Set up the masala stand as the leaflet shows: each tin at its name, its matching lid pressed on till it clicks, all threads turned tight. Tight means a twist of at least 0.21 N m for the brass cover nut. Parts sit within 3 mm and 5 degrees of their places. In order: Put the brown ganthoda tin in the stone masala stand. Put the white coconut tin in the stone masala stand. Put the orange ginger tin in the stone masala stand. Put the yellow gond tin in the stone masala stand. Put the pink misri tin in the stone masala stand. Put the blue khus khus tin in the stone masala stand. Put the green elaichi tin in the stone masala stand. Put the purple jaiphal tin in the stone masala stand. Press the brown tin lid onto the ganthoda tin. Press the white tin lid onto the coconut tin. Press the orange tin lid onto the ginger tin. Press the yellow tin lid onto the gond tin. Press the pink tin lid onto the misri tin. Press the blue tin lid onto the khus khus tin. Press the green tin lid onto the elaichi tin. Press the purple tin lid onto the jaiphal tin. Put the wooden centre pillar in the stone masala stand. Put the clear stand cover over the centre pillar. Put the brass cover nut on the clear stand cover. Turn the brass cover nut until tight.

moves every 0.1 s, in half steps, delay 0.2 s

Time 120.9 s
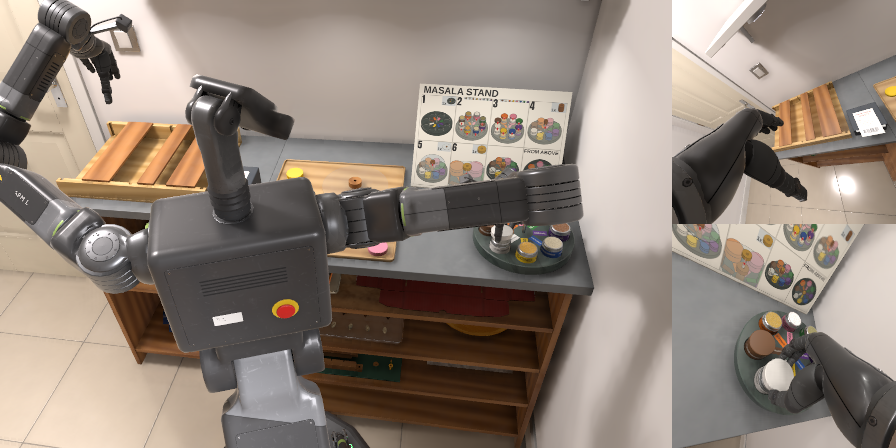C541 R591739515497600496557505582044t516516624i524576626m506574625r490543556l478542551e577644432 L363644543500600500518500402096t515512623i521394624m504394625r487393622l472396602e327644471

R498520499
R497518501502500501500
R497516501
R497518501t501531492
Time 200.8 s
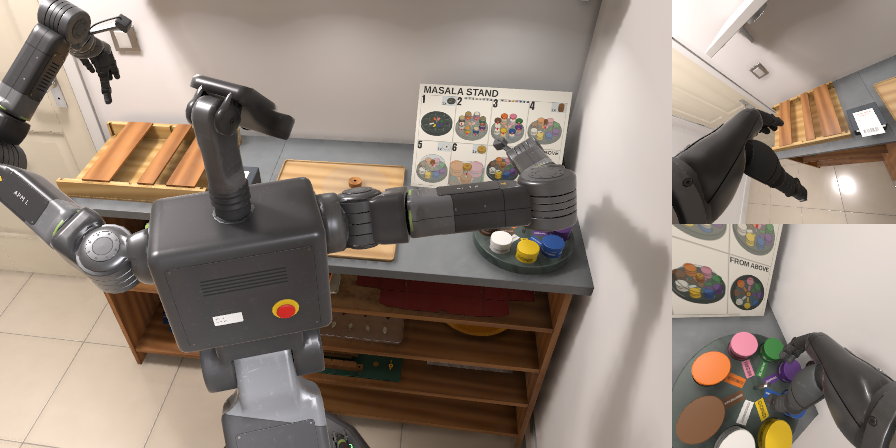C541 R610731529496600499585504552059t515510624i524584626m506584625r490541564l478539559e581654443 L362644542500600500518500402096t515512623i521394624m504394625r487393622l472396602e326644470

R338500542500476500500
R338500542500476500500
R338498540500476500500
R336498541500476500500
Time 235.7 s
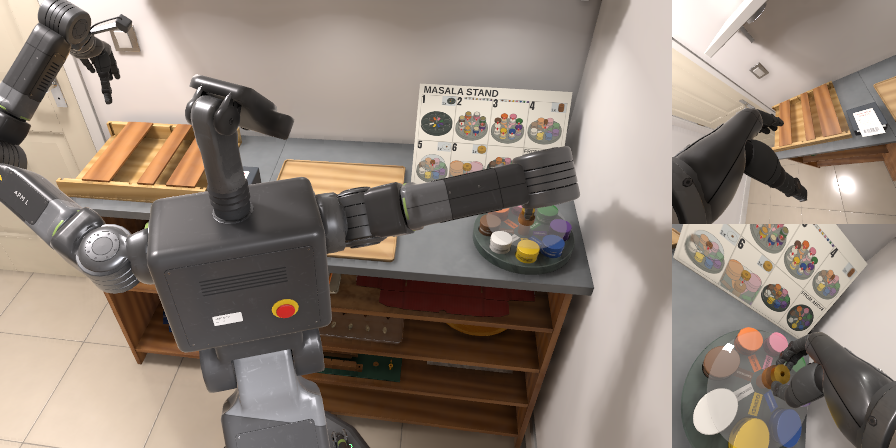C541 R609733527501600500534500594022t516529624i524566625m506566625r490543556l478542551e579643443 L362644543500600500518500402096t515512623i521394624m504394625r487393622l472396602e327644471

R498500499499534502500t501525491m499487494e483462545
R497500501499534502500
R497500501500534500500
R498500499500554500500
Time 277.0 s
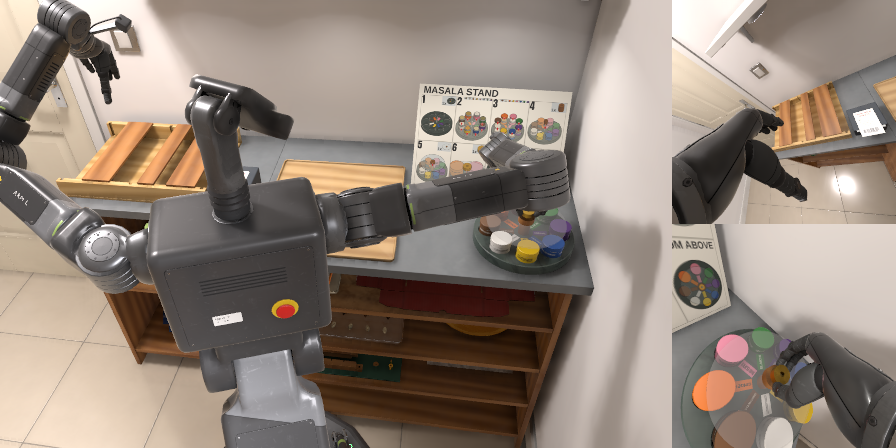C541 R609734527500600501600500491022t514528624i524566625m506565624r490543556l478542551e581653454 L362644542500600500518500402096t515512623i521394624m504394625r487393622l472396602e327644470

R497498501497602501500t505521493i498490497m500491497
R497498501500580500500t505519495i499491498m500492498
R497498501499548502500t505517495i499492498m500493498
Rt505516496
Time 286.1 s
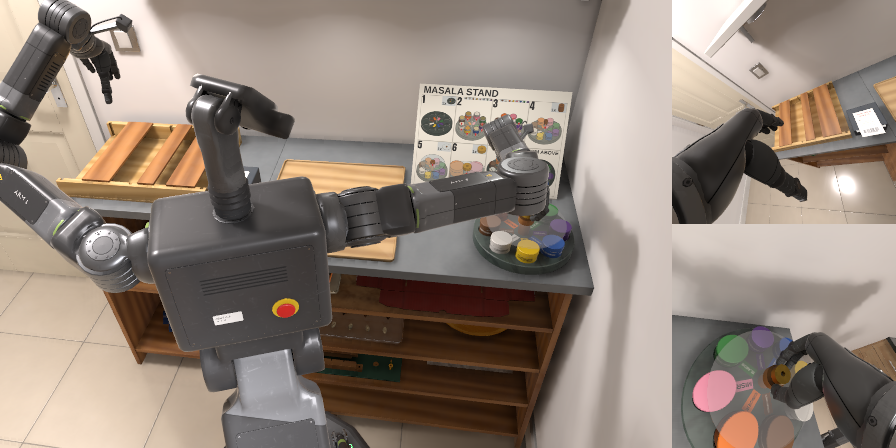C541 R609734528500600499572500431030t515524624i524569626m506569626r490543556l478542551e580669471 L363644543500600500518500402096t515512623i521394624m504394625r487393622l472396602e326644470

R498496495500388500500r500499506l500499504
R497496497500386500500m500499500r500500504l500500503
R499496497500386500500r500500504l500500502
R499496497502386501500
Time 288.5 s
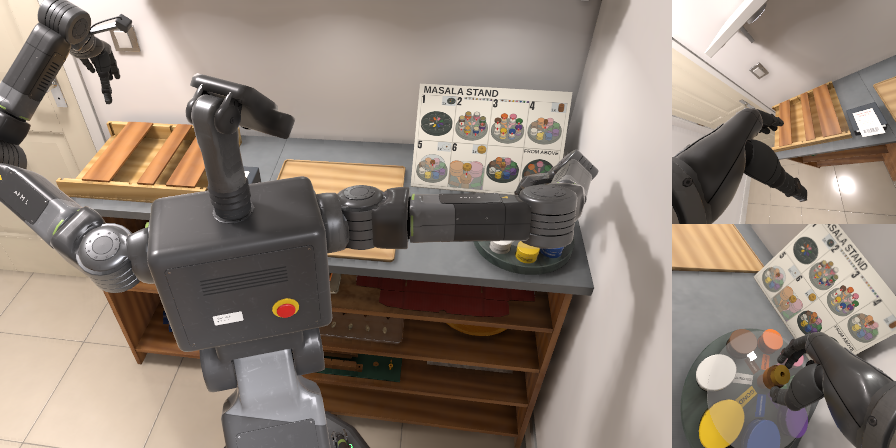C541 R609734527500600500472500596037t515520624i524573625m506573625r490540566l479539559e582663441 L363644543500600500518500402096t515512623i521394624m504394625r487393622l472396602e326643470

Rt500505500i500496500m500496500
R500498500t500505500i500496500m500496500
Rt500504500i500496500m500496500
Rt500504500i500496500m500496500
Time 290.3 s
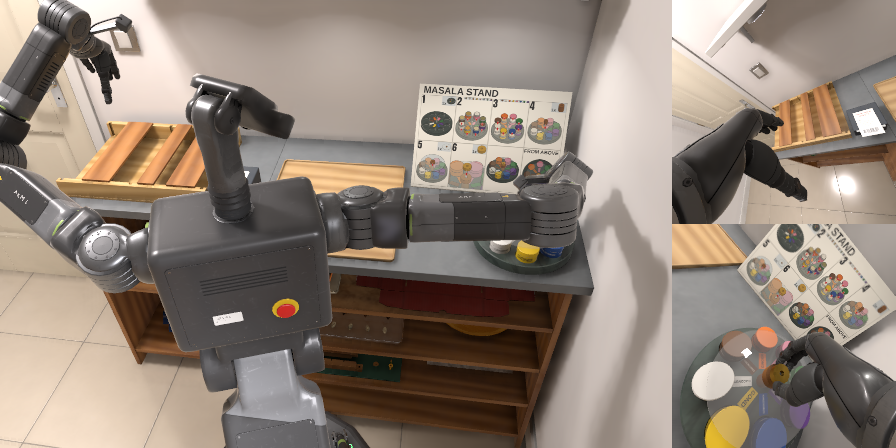C541 R609734527500600500499500600021t514530624i525567625m506565625r490540558l478541552e581656438 L363644542500600500518500402096t515512623i521394624m504394625r487393622l472396602e326643470

R497498501500552500500m499481491r499501499
R497496501500548500500
R497498501500544500500r500501499e482436553
R497498503500540500500e490472528
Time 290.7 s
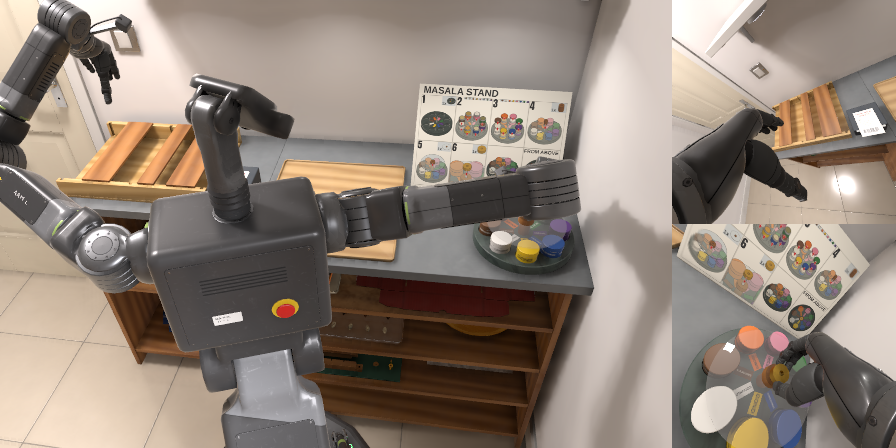C541 R609734527500600500536500593021t514530624i524567625m506565625r490541557l478542551e578641444 L363644542500600500518500402096t515512623i521394624m504394625r487393622l472396602e326643470

R497498501500540500500e500502500
R497498501500546500500
R499498502500560500500
R499498502500576500500t508539480r499501500
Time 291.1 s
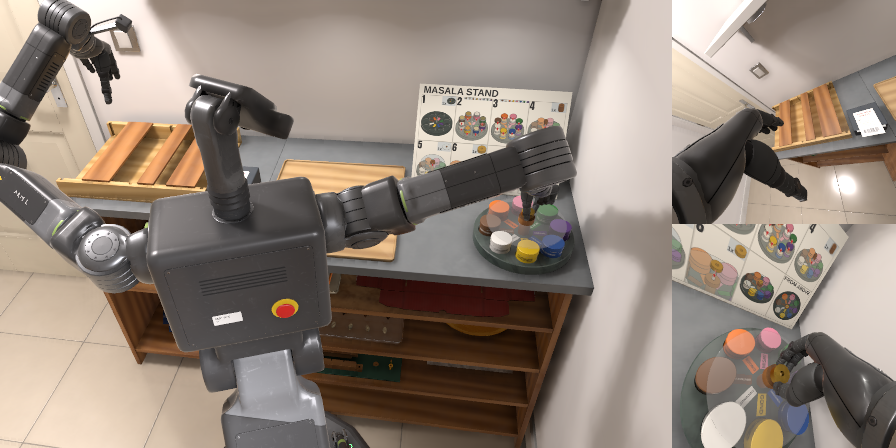C541 R609734527500600500556500583020t513530624i523566625m505564625r490542556l478542551e577638448 L362644543500600500518500402096t515512623i521394624m504394625r487393622l472396602e327644471

R499498502500586500500
R499498502500584500500
R499498502500574500500
R499496502500560500500t511540481i497480493
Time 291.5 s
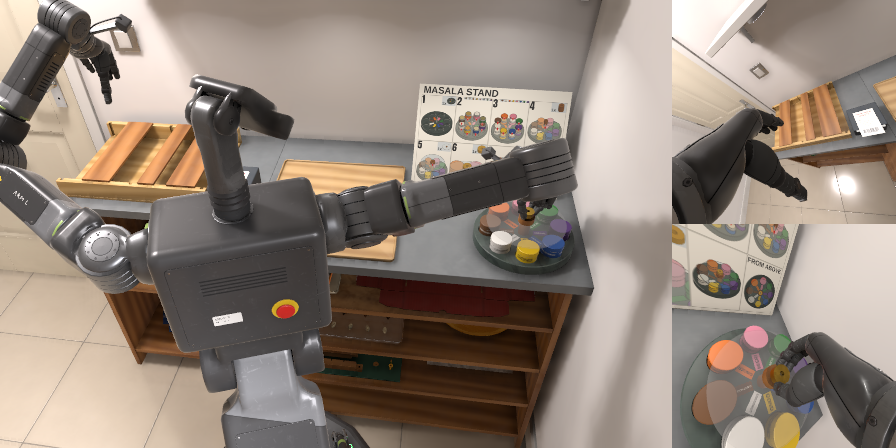C541 R609734527500600500586500551020t512530624i523566625m505564625r490543556l478542551e579643448 L363644542500600500518500402096t515512623i521394624m504394625r487393622l472396602e327643471

R500496500498550499500
R498498499498540499500t514540480i498482493
R499498497500524500500
hold
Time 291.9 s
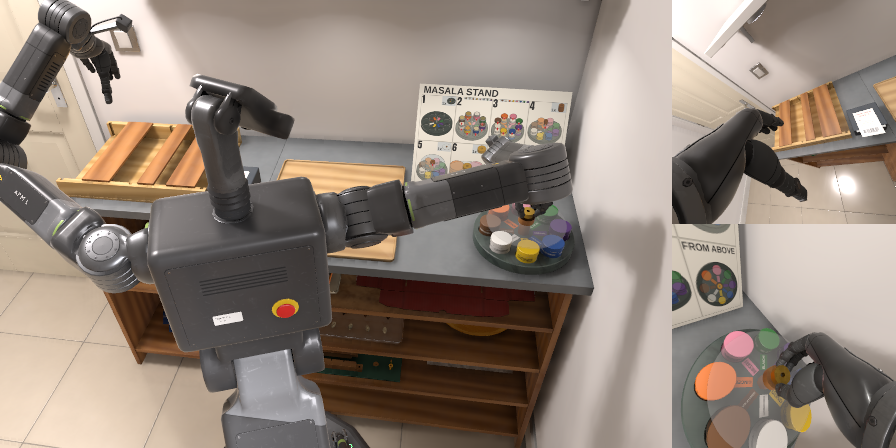C541 R609734528500600500599500512020t509529624i523564625m505565625r490543556l478542551e581649454 L363644543500600500518500402096t515512623i521394624m504394625r487393622l472396602e327643471

Rt516540480
hold
hold
R500496500497514501500t517540480i495482493
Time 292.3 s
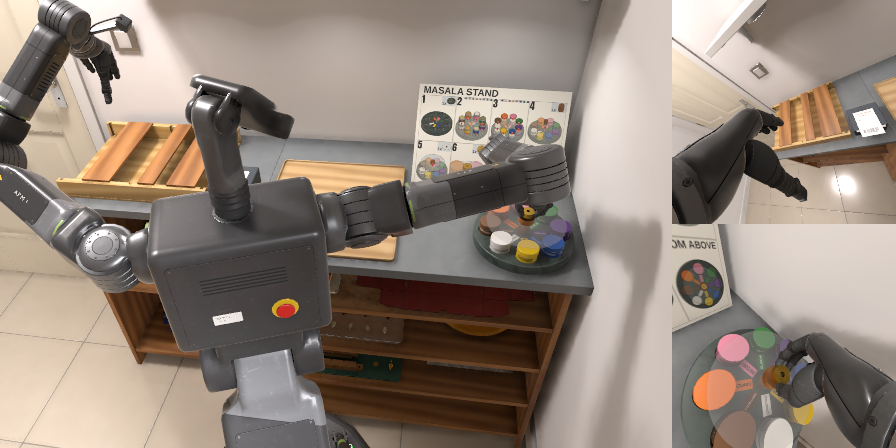C541 R609734527500600501600500502020t509530624i525564625m506565625r490543556l478542551e581651455 L363644543500600500518500402096t515512623i521394624m504394625r487393622l472396602e327644470

R500496500500532500500
R499498502500542500500
R498498499500542500500t517541479
R498498499500532500500
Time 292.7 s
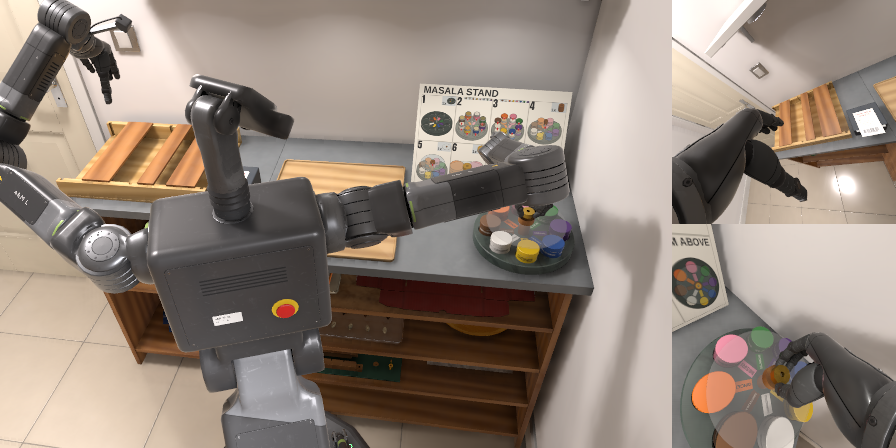C541 R609734527500600500600500491020t510529624i524565625m506565625r490543556l478542551e581654458 L362644543500600500518500402096t515512623i521394624m504394625r487393622l472396602e327644470

hold
hold
Rt519541479
hold
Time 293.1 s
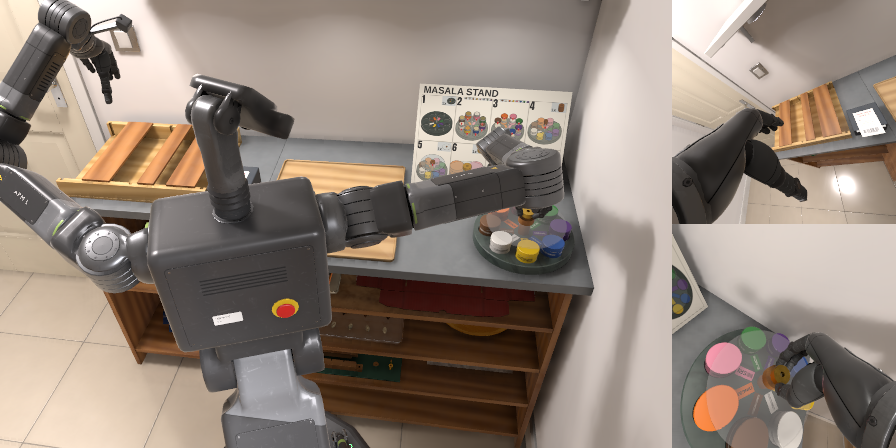C541 R609734527500600500597500475020t510529624i524565625m506565625r490543556l478542551e581657460 L363644543500600500518500402096t515512623i521394624m504394625r487393622l472396602e327643471

R500498500500508500500
R500498500500524500500
R499498502500538500500t520541478i497480492
R499498502500544500500
R499498502500540500500
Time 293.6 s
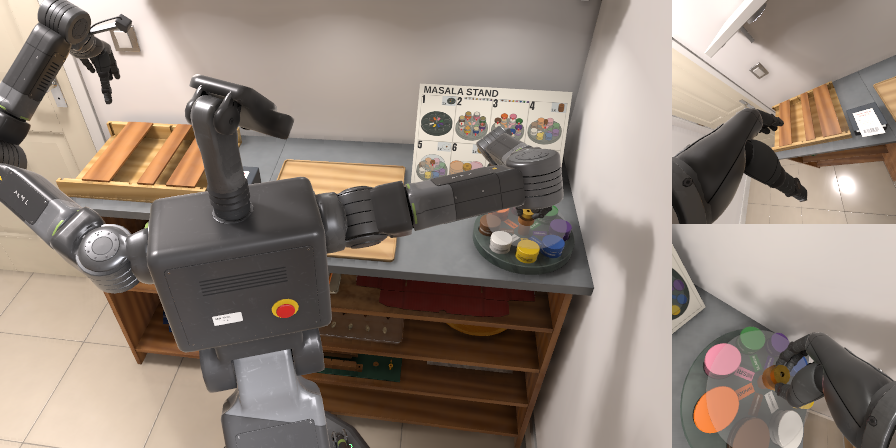C541 R609734527500600500596500470020t510529624i524565625m506565625r490543556l478542551e581658461 L362644543500600500518500402096t515512623i521394624m504394625r487393622l472396602e327643471

R499496502500526500500
hold
hold
Rt518539482i496482493m499482492
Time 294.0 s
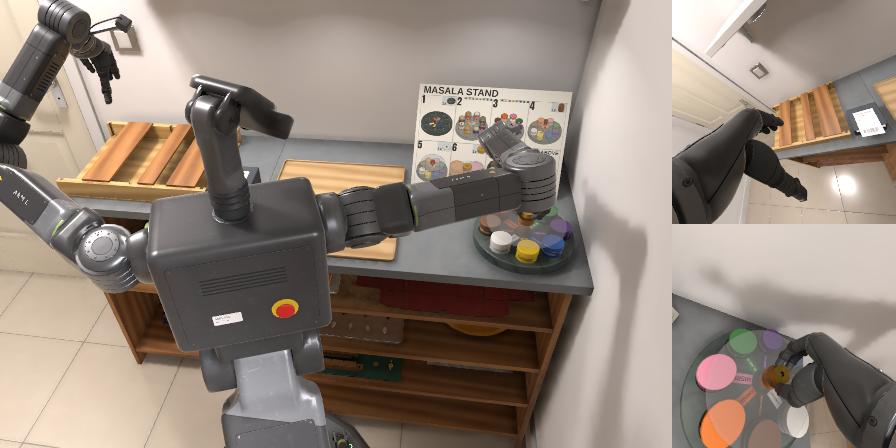C541 R609734527500600500586500450020t509530624i525564625m506565625r490543556l478542551e581663465 L363644543500600500518500402096t515512623i521394624m504394625r487393622l472396602e327644471

Rt510518495i498492498m500491497
Rt500499500i500501500m501500500
Rm500501500
R497498501t502499500i500502500m500502500
Rt502499500i500502500m499502500
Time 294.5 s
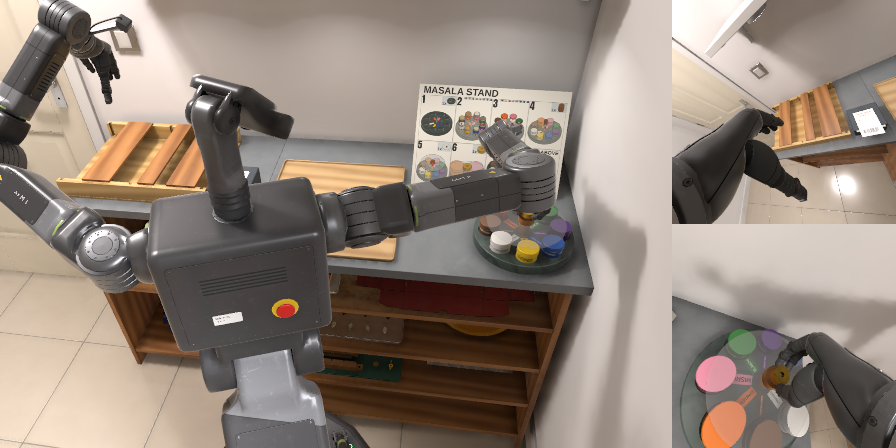C541 R609734527500600500586500448023t507528624i525565625m507566625r490543556l478542551e581663465 L363644543500600500518500402096t515512623i521394624m504394625r487393622l472396602e327643471

Rt502497500i500504500m500503500
Rt505490500i499509500m500509500r500499502l501498502
Rt506489500i499510500m500510500r500498506l500499503
Rt504493500i499506500m500506500r500498506l501498505
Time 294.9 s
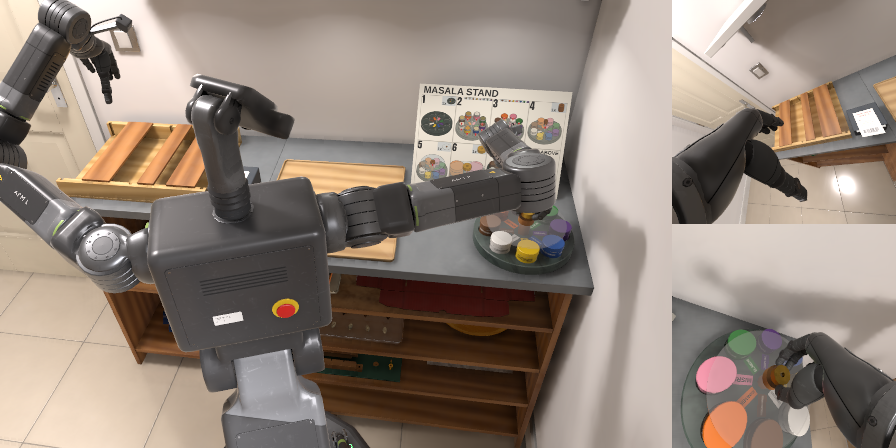C541 R609734528500600500585500448030t509525624i525569625m506570625r490543556l478542551e581663466 L363644543500600500518500402096t515512623i521394624m504394625r487393622l472396602e327644470

Rt502499500m500501500r500500502l500499503
Rr500500502
Rr500500502l500500502
R498494499
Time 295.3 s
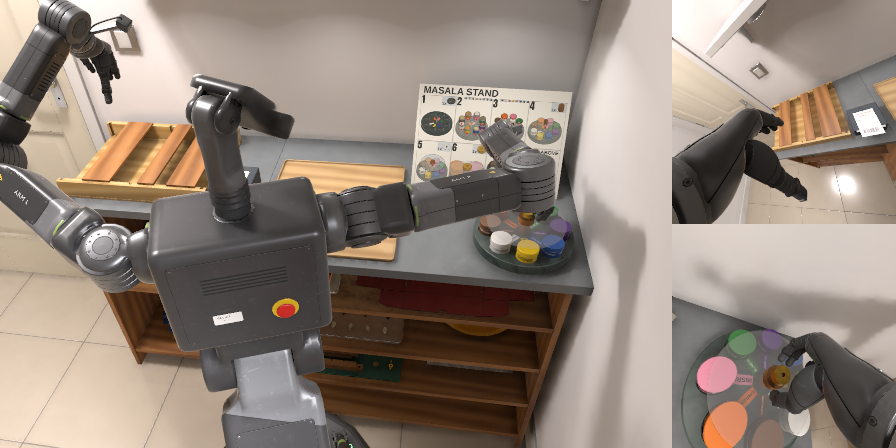C541 R609734528500600500585500448045t514517624i524577625m506577625r490541562l478539556e581663466 L363644543500600500518500402096t515512623i521394624m504394625r487393622l472396602e327644470

R499488497t501500500r500500502
R501470492500498500500r500500502l501500502
R501448484
R502428456500492500500
R506416426500488500500e498422419
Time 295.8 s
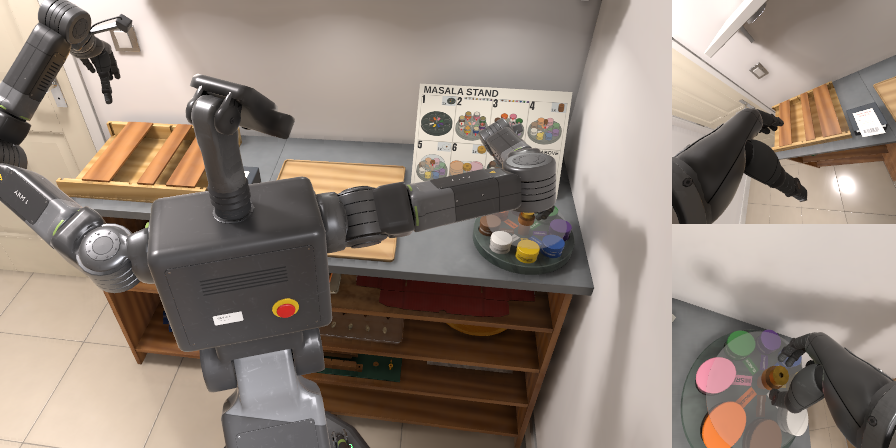C541 R609731527500600500586500448045t515517624i524577625m506577625r490541565l479539559e581661463 L363644543500600500518500402096t515512623i521394624m504394625r487393622l472396602e326644470

R509424393500482500500
R513440371500478500500
R512468367499476502500
R511488375499478502500
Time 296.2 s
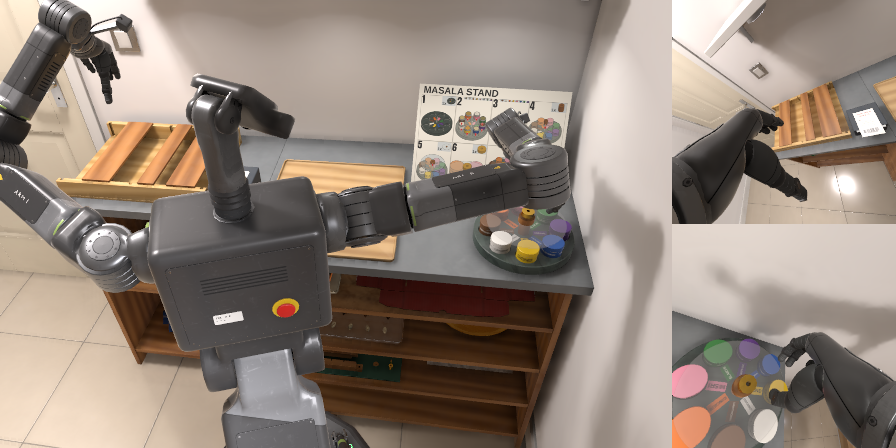C541 R610719515501600500589500454045t515517624i524577625m506577625r490541566l479539559e581649451 L363644543500600500518500402096t515512623i521394624m504394625r487393622l472396602e326644470

R507506399499482502500
R505512424500486500500
R503510454
R502506475498496499500
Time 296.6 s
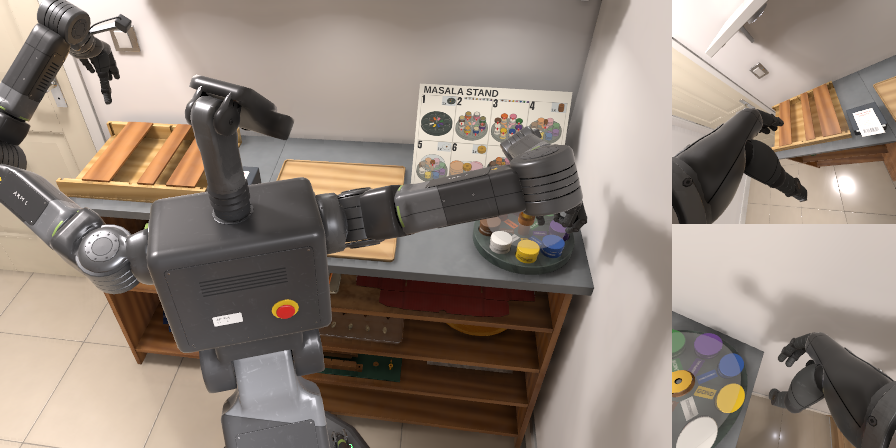C541 R613715491500600500595500468045t515517624i524577625m506577625r490541566l479539559e573634429 L363644542500600500518500402096t515512623i521394624m504394625r487393622l472396602e327644471

hold
hold
R497498501
hold
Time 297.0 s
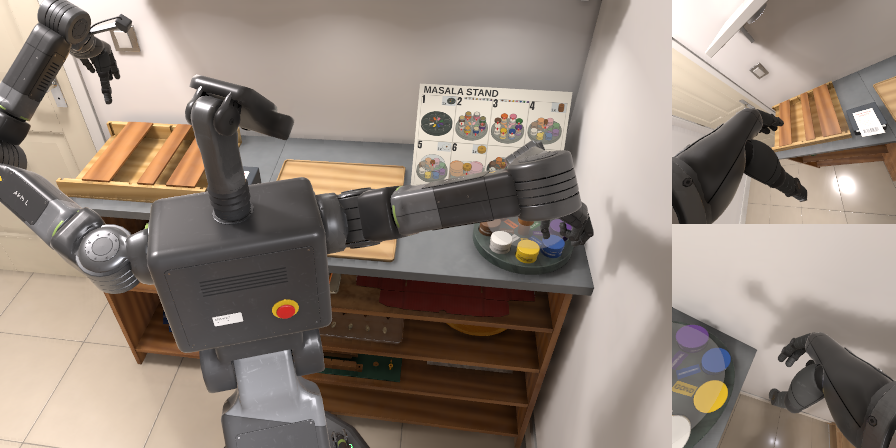C541 R614717485500600500596500472045t515517624i524577625m506577625r490541566l479539559e571633424 L363644542500600500518500402096t515512623i521394624m504394625r487393622l472396602e327644471

hold
hold
hold
hold
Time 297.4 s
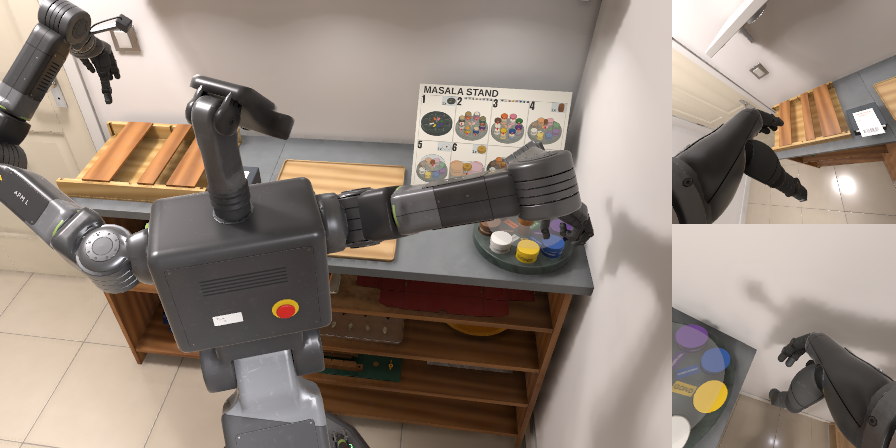C541 R614717485500600500596500472045t515517624i524577625m506577625r490541566l479539559e571633424 L363644542500600500518500402096t515512623i521394624m504394625r487393622l472396602e327644471

hold
hold
hold
hold
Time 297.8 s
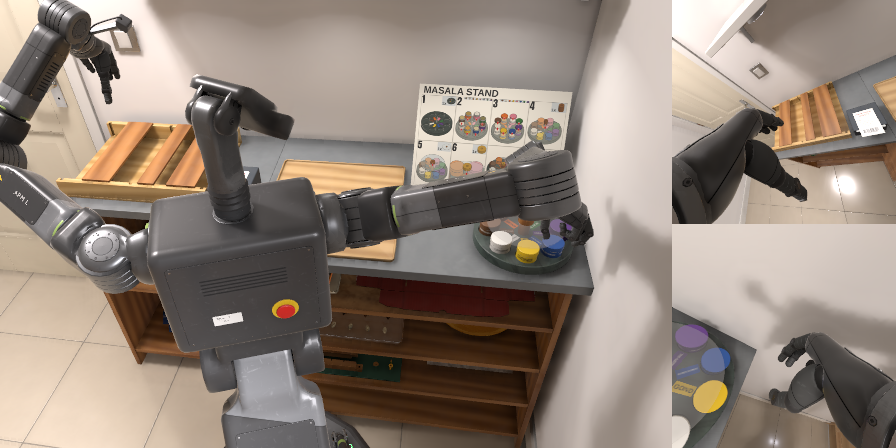C541 R614717485500600500596500472045t515517624i524577625m506577625r490541566l479539559e571633424 L363644542500600500518500402096t515512623i521394624m504394625r487393622l472396602e327644471

done
